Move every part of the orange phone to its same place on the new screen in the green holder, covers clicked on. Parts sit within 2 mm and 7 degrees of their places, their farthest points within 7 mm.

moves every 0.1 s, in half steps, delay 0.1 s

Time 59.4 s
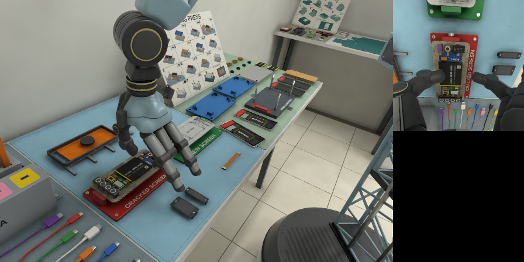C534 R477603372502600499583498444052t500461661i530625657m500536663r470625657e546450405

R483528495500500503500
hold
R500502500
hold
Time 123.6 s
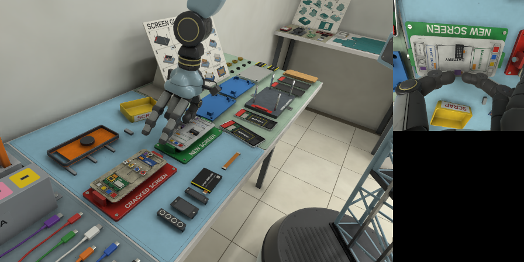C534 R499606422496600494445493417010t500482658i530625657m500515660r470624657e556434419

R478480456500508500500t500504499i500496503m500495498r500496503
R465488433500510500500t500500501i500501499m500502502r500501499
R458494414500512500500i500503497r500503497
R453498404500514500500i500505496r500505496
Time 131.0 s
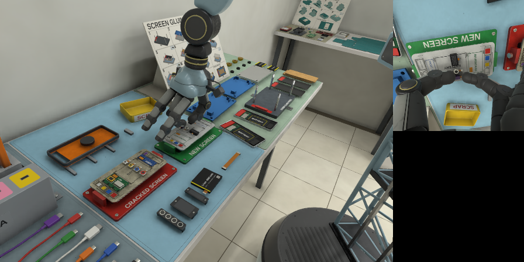C534 R502604418495600495430493429013t500481658i530625657m500517661r470624657e557432413

R465488444501492499500
R457496430503490497500
R449498420503488497500
R449500420501488499500
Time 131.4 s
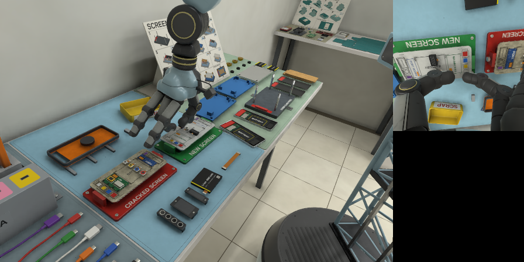C534 R494602404497600496435495424013t500481658i530625657m500517661r470624657e555434402

R449500420501488499500
R449502420503488500500
R454504424503490500500
R464512437500492500500
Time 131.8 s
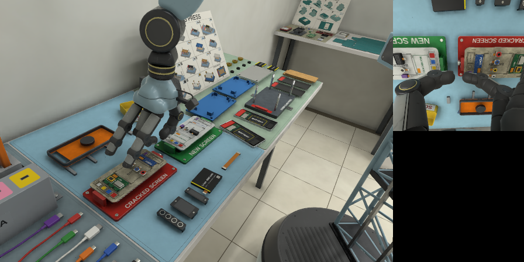C534 R484602388498600498441497419013t500481658i530625657m500517661r470624657e553440390

R471522455500494500500e487532468
R483534475500496500500e484536476
R491530486
R497516497
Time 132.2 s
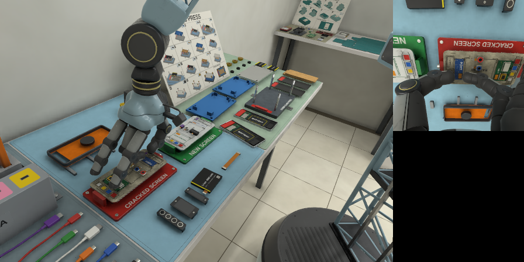C534 R479608381499600498444498417013t500481658i530625657m500517661r470624657e550447385

hold
hold
hold
R501504501
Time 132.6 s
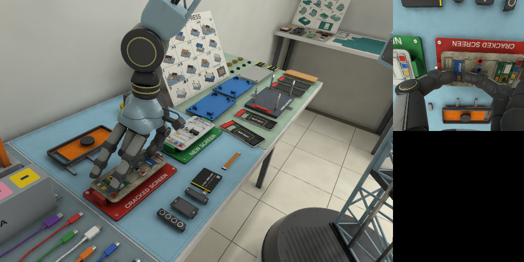C534 R479608381499600498444497417013t500481658i530625657m500517661r470624657e550447385

R501508501500498500500
R501510501
R499508501
hold
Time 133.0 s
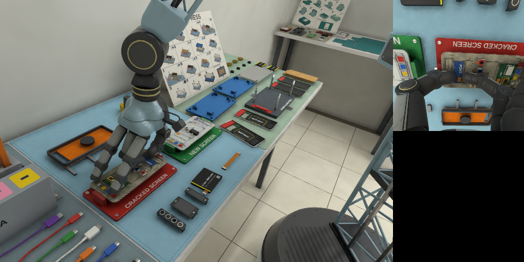C534 R479610381499600498445497417013t500481658i530625657m500517661r470624657e549448385

hold
Rt500499500
hold
Rt500502500m500498499
Rt500504500m500494499
hold
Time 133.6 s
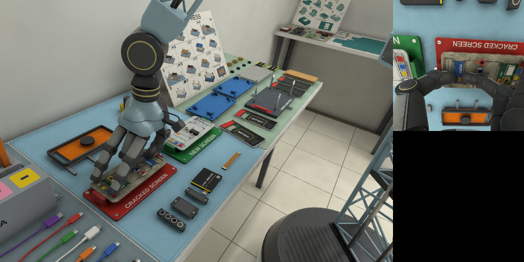C534 R479610381499600498445498417011t500482658i530625657m500516660r470624657e549449385

Rt500499500m500499499
Rt500500499i500497502m500498498r500498502
Ri500496504r500496504
Ri500495504m500499499r500495504
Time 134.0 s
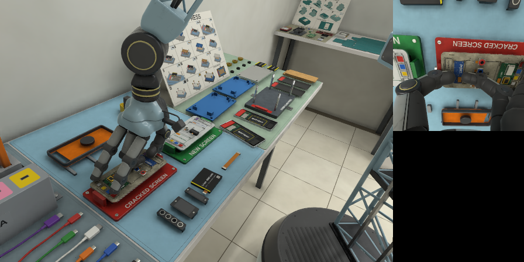C534 R479610381499600498445498417011t500482657i530623659m500516660r470623658e549449385

hold
hold
R500498500i500499501r500499501
R500492500
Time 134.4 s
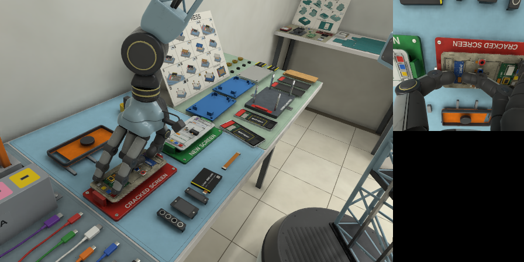C534 R479610381499600498445497417011t500482657i530619661m500516660r470619661e549449385

R500484500
R501478501r500499501
R504472507
R509468514
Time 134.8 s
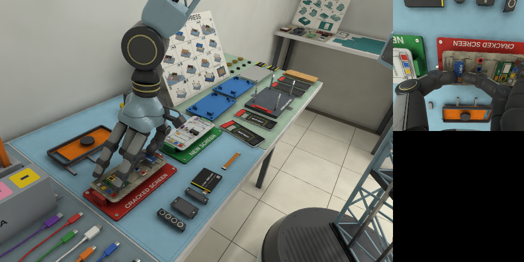C534 R480606382499600498445498417011t500482657i530618662m500516660r470618662e551445386

R519472529
R532484545
R543492564
R552498578
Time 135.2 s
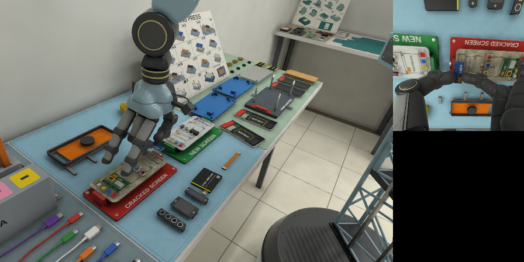C534 R486602391498600498445497417011t500482657i530618662m500516660r470618663e553439392

R555498584
R556500583
R556500583
R556500583
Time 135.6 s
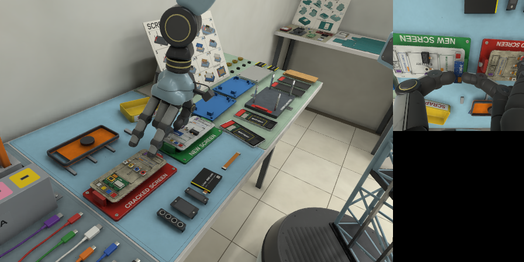C534 R497602408498600498445497417011t500482657i530618662m500516660r470618663e556433405

R555500584
R555500581
R549506570
R538512556
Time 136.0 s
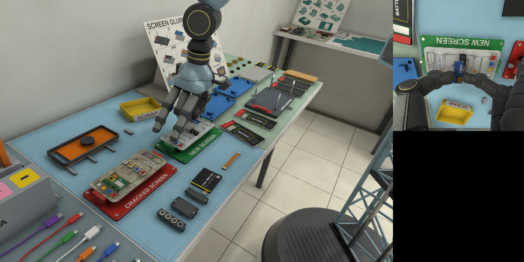C534 R508602425498600498445497417011t500482657i530618662m500516660r470618663e559430418

R523524536
R514532520
R506528508e486520500
R503516503
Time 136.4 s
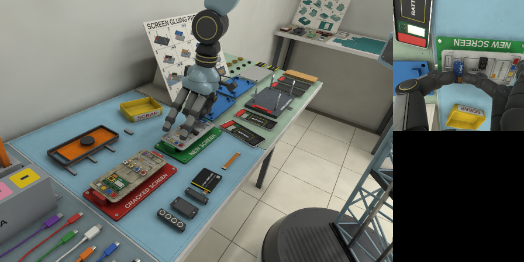C534 R512608430499600498445497417011t500482657i530618662m500516660r470618663e558433422

R500506500
hold
hold
hold
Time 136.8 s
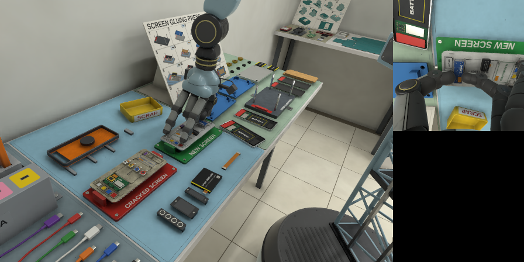C534 R512609430499600498445497417011t500482657i530618662m500516660r470618663e557434422

R500502500
R501504501
R501504501
R500504500
hold
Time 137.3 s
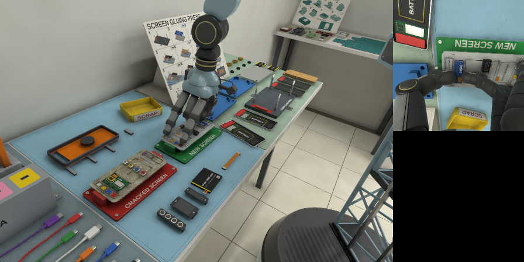C534 R512610430499600498445497417011t500482657i530618662m500516660r470618663e557434422

Rm500499500
hold
hold
hold
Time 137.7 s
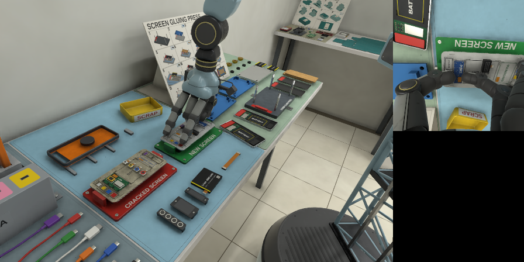C534 R512610430499600498445497417011t500482657i530618662m500516660r470618663e557434422

Rm500500499
Rt500499500m500501500
hold
Ri500501499m500502500r500501499
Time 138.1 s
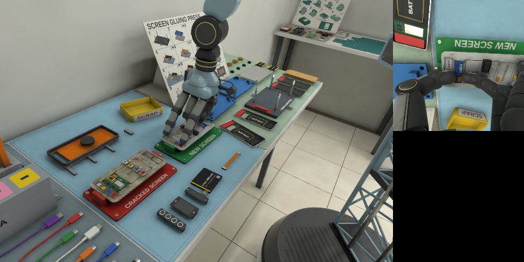C534 R512610430499600498445497417012t500481657i530618662m500516660r470618663e557434422

Rt500499500i500503497r500504497
Ri500505496r500505496
R500496500i500505496r500504496
R500486500r500502498
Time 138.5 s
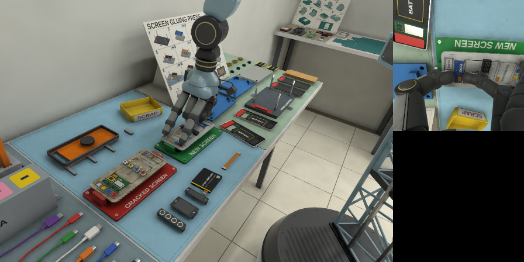C534 R512610430499600498445497417014t500480657i530623658m500518660r470623659e557434422

R493476490499508501500t500503500m500497500r500502498
R476468471497518503500t500503499i500499500m500496498r500503497
R463480455497524503500t500501500i500501499m500499500r500504496
R458508451496526504500t500501500i500501499m500498499
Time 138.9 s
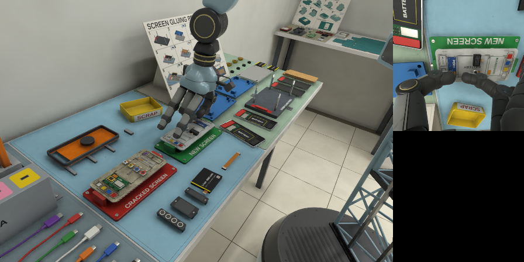C534 R508604425497600497436495423009t500482657i530623658m500515659r470620661e558431418

R467524462497520503500t500504498i500496503m500492497r500501499
R483516483499510501500t500499500i500501500m500500501r500505496
R496502496t500504499i500497502m500495498r500503498
R503500500499500501500t500499501i500503498m500504502r500505496
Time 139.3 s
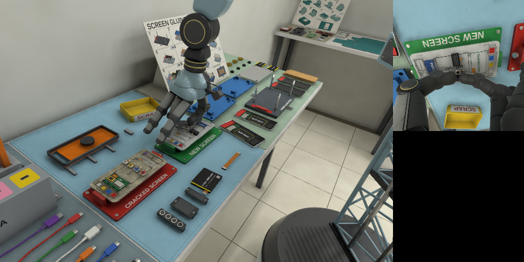C534 R503608420495600496429494430005t500484657i530623658m500512658r470621660e556435415

Rr500503497
R500500500t500498501
R500502500t500499501r500502498
R500506500r500504496
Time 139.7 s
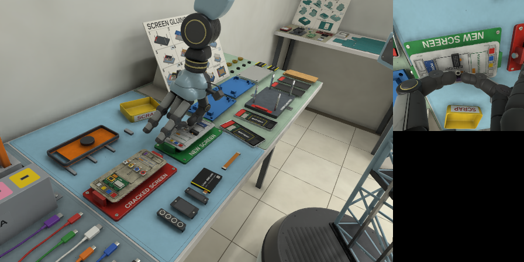C534 R503608420495600495429493430008t500483657i530625657m500515660r470621660e556435416

R500510500
R500508500
R500504500
hold
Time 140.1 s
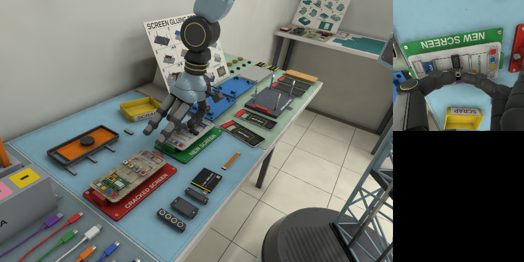C534 R503609420495600495429493430009t500483658i530625657m500515660r470622660e555436416

R500500500
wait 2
Rt500504500m500497500r500503497
Rt500505500m500496500
Rt500505500m500495500
Rt500500499m500499500
Ri500498501m500499499r500502498
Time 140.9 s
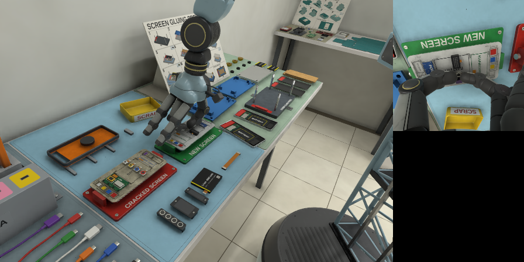C534 R503609420495600495429493430004t500486659i530625657m500513661r470621660e555436416

Ri500498502
Ri500498502r500501499
Rt500501500i500497503m500499499
Ri500498501
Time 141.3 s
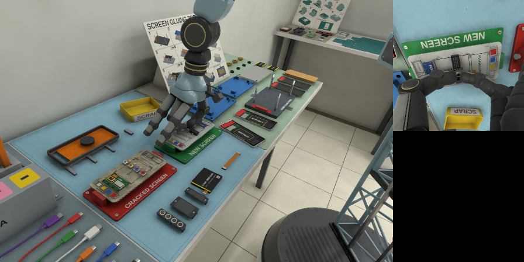C534 R503609420495600495429493430005t500485658i530623658m500513660r470619662e555436416

hold
hold
R500496500i500503497
R500492500
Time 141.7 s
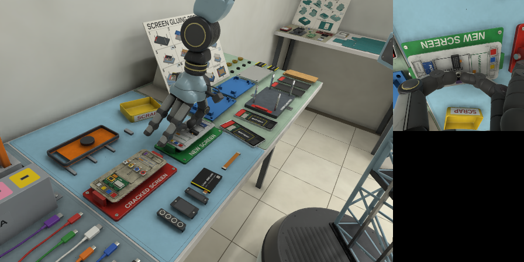C534 R503609420495600495429493430005t500485658i530617664m500513660r470619662e555436416

R500486500
R504480504
R523476528
R542480555
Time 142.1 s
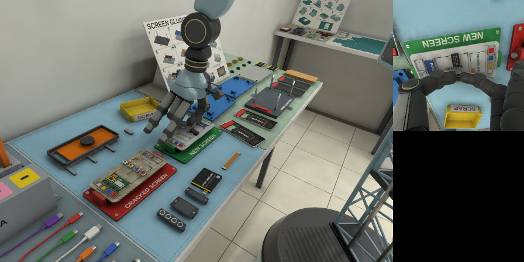C534 R504606421495600495429493430005t500485658i530616664m500513660r470619662e557432417

R552498570
R549520567
R530524541
R512516514
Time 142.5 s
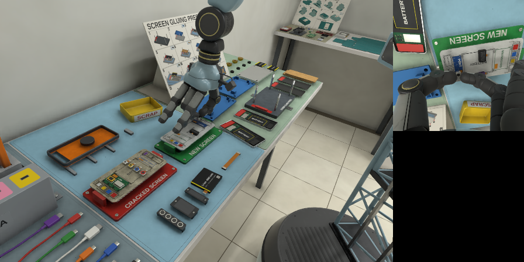C534 R514607434495600495429493430005t500485658i530616664m500513660r470619662e560432429

R501508499
hold
hold
hold
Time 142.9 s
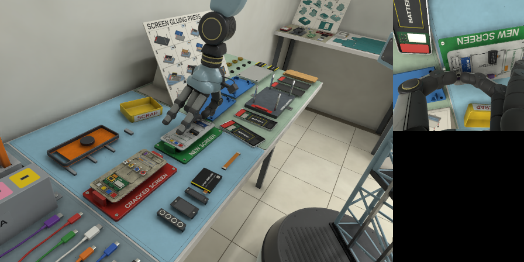C534 R514609435495600495429493430005t500485658i530616664m500513660r470619662e559432429

R500498500
R500500503499502499500
R501502501
R501504501500500500500
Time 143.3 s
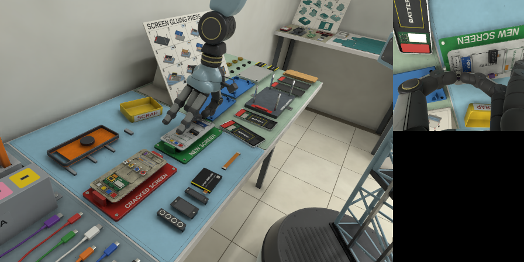C534 R514609435495600495429493430005t500485658i530616664m500513660r470619662e559433430

R500504500
R500504500
hold
hold
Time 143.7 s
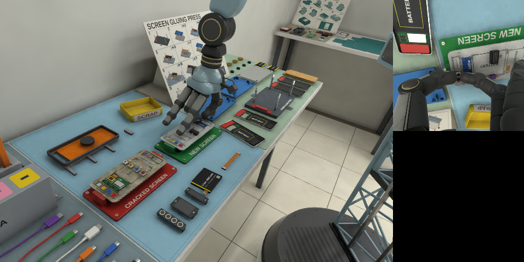C534 R514609435495600495429493430005t500485658i530616664m500513660r470619662e559433430

hold
hold
Ri500503498r500502499
Rt500499500i500501500m500499500r500501500
Rm500501500
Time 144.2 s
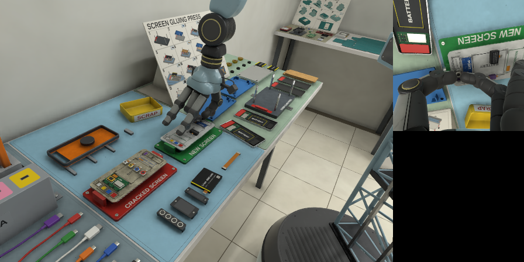C534 R514609435495600495429493430005t500485658i530617664m500513660r470619662e559433430

hold
Rt500498500m500502500r500499501
Ri500504497r500502498
Ri500506495r500504496
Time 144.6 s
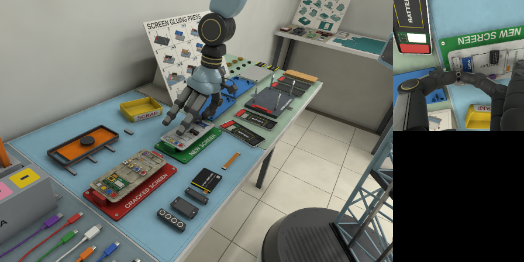C534 R514609435495600495429493430007t500484658i530616665m500514660r470619662e559433430

Ri500506495r500505496
Ri500505495
hold
Ri500503497r500505496
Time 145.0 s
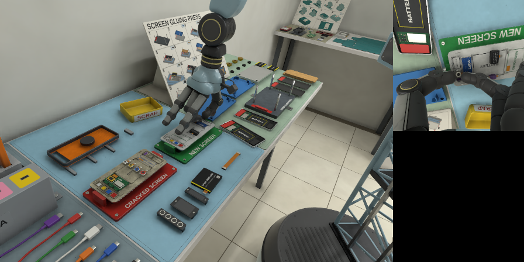C534 R514610435495600495429493430009t500483658i530621660m500515660r470621660e559433430

R500496500
R500488500r500502498
R484476487500494500500t500499500m500501500
R457470464500484500500i500505496
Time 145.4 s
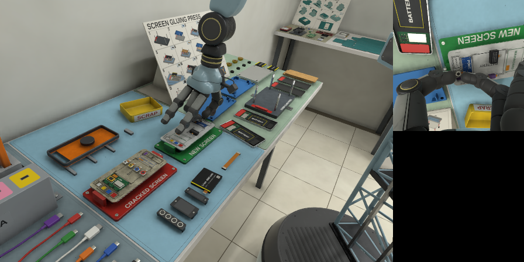C534 R514608435495600495429493430009t500483658i530621660m500515660r470624657e560432429

R436482446500476500500
R428510442500472500500i500503497e470530454
R444524457500478500500e470536465
R471516478e484520485
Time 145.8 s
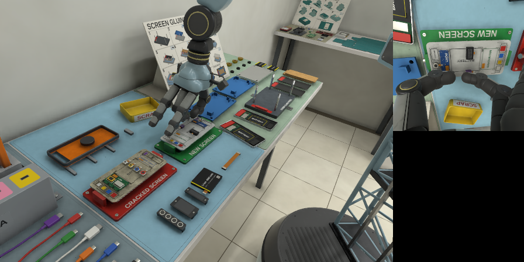C534 R501606424496600494442493419010t500482658i530625657m500516660r470624657e555436420

hold
hold
hold
R500500500500498500500
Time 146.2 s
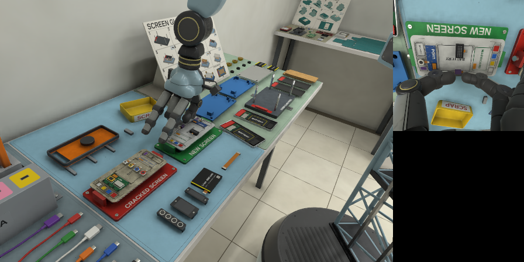C534 R499608423496600494444493417010t500482658i530625657m500516660r470624657e555436420

R503500500
R503502500
R501506499
R500506500
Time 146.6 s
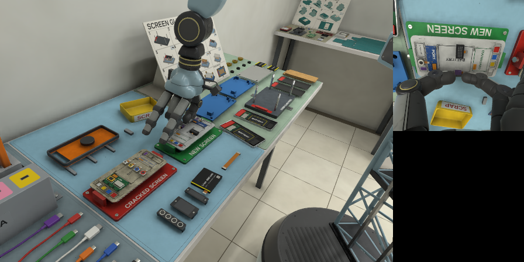C534 R500608423496600494445493417010t500482658i530625657m500516660r470624657e555437420

R500506500
hold
hold
hold
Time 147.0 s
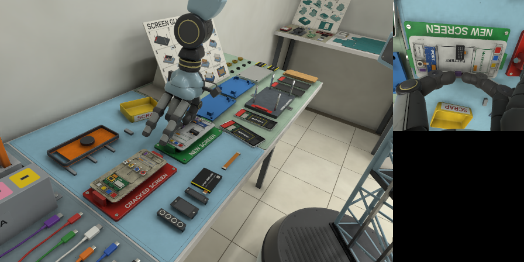C534 R500609423496600494445493417010t500482658i530625657m500516660r470624657e554437420

Rt500503500m500496500
Rt500505500m500495500
Rm500495500
Rt500504500m500495500
Rt500504500m500495500
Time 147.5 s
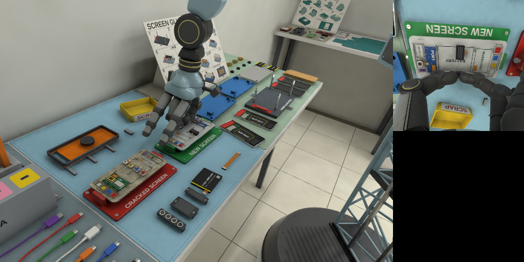C534 R500609423496600494445493417000t500487658i530625657m500510660r470624657e554437420

Rt500504500
Rt500500499i500499501m500499499
Rt500500499i500497503m500498499r500498502
Ri500496503r500497503
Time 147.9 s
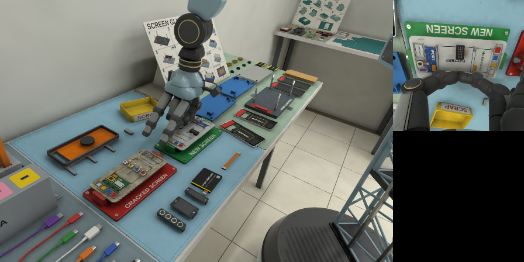C534 R500609423496600494445493417000t500488658i530624657m500509660r470624657e554437420

Ri500496503
Rt500501500r500499501
Ri500499501
hold
R500498500
R500494500
R500492500m500499499
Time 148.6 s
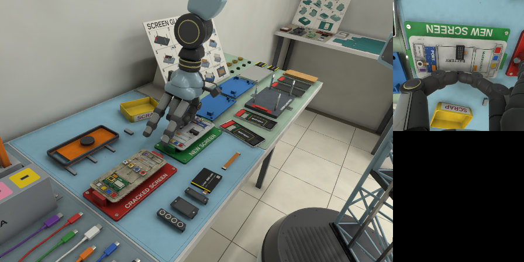C534 R500609423496600494445493417000t500488658i530620661m500508660r470622660e555437420

Rt500498500i500502498m500503500r500501499
Rt500495500i500504496m500506500r500502498
Rt500494500i500505496m500507500r500503497
hold
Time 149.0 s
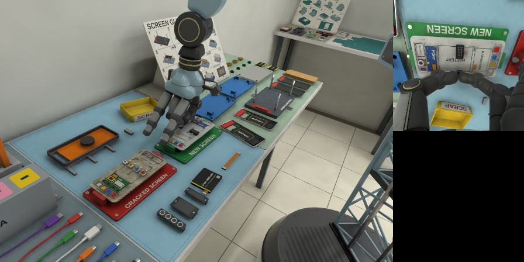C534 R500608423496600494445493417004t500485658i530622659m500512660r470622660e555436420

Rr500504496
hold
Rr500504496
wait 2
R500498500
R500496500
hold
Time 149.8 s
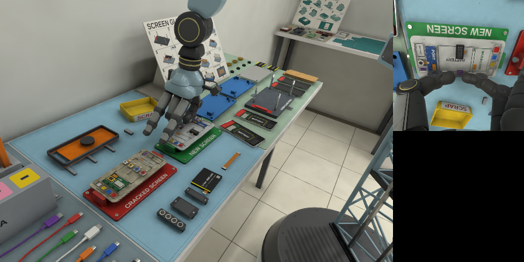C534 R500608423496600494445493417011t500482658i530625657m500516660r470622660e555436420

R500498500
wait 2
R500502500
R500506500500498500500
R500508500
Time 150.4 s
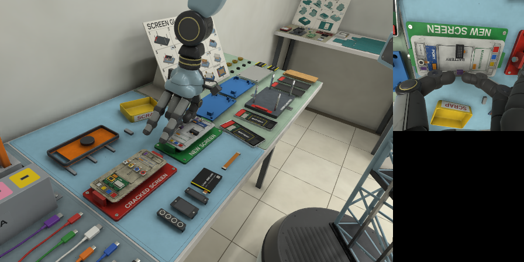C534 R500608423496600494445493417011t500482658i530625657m500516660r470622660e555437420

R500506500
R500506500
R500506500
hold
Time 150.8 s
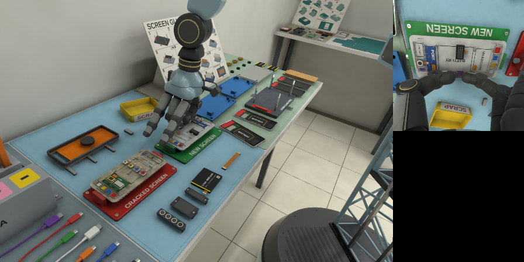C534 R500609423496600494445493416011t500482658i530625657m500516660r470622660e554438420

hold
hold
R503502500
Rm500501501
hold
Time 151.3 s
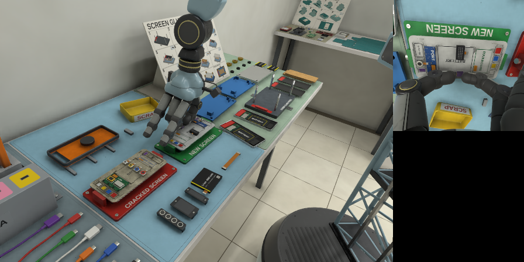C534 R500609423496600494445493416011t500482658i530625657m500515659r470622660e554437421

R500502500
hold
hold
R499504499m500502502
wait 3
Rm500503503
hold
hold
Rt500504500m500498502r500503497
Rt500505500m500496501
Rt500505500m500496501
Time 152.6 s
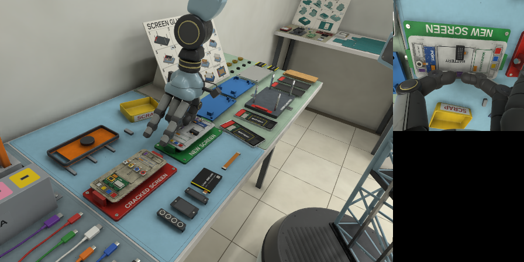C534 R500609422496600494445493416005t500484658i530625657m500512659r470621660e554438421

Rt500505500m500496501
Rt500499500m500497502
Rm500497501
Rt500501499i500499501m500501501r500503497
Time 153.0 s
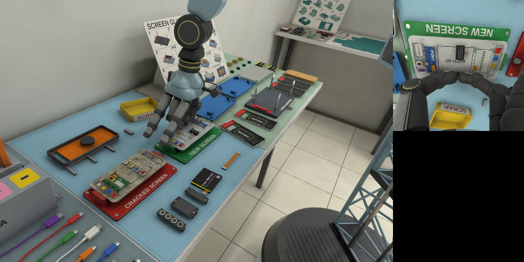C534 R500609423496600494445493416000t500485659i530625657m500508659r470621660e554438421

Rt500503499i500498502m500502501r500502498
Ri500497502r500502498
Ri500498502r500502498
Ri500499501
Ri500497502
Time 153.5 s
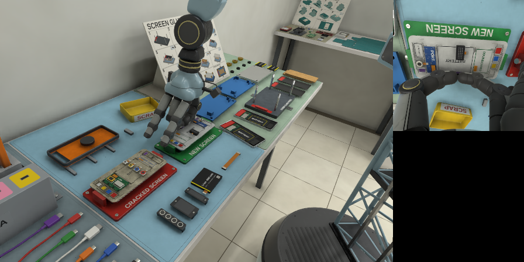C534 R500609423496600494445493416000t500486658i530623659m500509659r470618663e554438421

Ri500499501
R500500500
R500496500i500499501
R500494500t500501499i500498501r500503497
Rt500498500i500500499m500503501
